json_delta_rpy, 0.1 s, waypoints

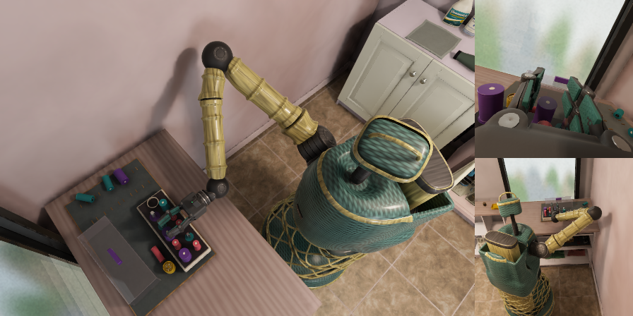R 707 -33 154, 89 45 -1, 45 -89 0, 45. Base. Camera 571 294 1212, -14 -45 -88, -97 25 3

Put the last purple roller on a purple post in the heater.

{"arm": {"position": {"x": 21.3, "y": -36.1, "z": 11.7}, "rotation": {"roll": 3.9, "pitch": 10.2, "yaw": -5.7}, "grip": 0.39}, "base": {"forward": 0.1, "left": 0.0, "turn_left": 0.0}}
